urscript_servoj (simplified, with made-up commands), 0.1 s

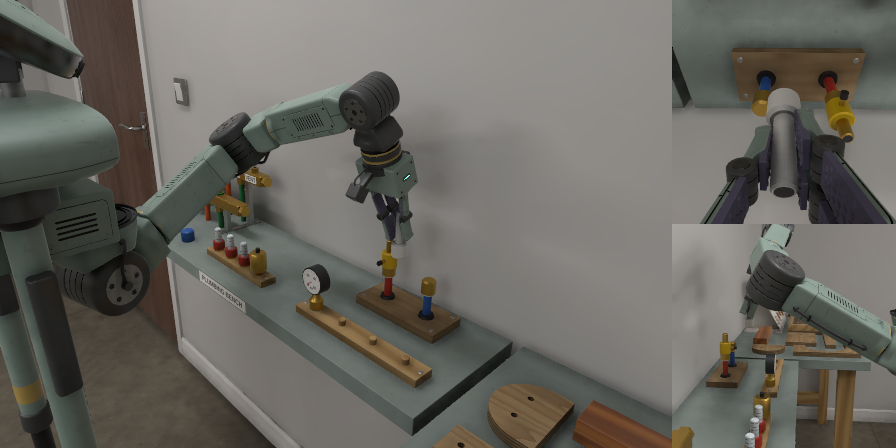R joints -13 116 67 99 82 106 94, 627 -310 210, 37 -2 -93, 6 100 0, 14. Torso joints 592. Camera -35 -783 542, 67 64 -37, 69 -72 1
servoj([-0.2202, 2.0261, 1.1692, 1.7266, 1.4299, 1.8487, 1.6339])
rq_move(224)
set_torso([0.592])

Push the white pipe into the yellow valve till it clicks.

servoj([-0.3107, 2.0131, 1.1424, 1.6953, 1.4467, 1.8525, 1.7520])
rq_move(254)
